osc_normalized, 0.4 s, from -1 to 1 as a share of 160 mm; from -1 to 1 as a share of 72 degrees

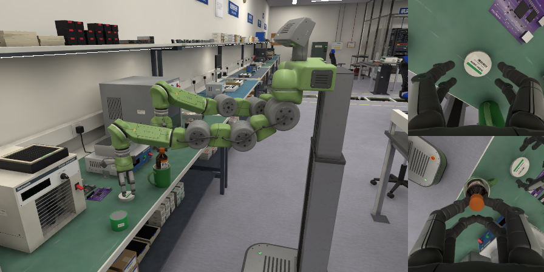R 593 185 1001, 3 4 -100, 82 57 5, 19, tips 19 -16 147, 18 20 146, -18 5 143, -18 -5 143. L 686 351 873, 0 -1 -100, 65 -76 1, 78, tips 18 47 147, 18 -47 146, -18 -47 146, -18 47 146. Camera 70 1233 1451, 28 -90 -33, -96 -29 -1

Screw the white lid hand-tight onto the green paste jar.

[0.010, 0.007, -0.191, -0.003, 0.008, 0.000, 0.93, 0.000, 0.000, 0.000, 0.000, 0.000, 0.000, 0.000, 0.000, 0.000, 0.000, 0.000, 0.000, 0.013, -0.005, -0.106, 0.005, 0.002, -0.007, -0.17, 0.000, 0.008, 0.000, 0.000, -0.012, 0.000, 0.000, -0.010, 0.000, 0.000, 0.010, 0.000]
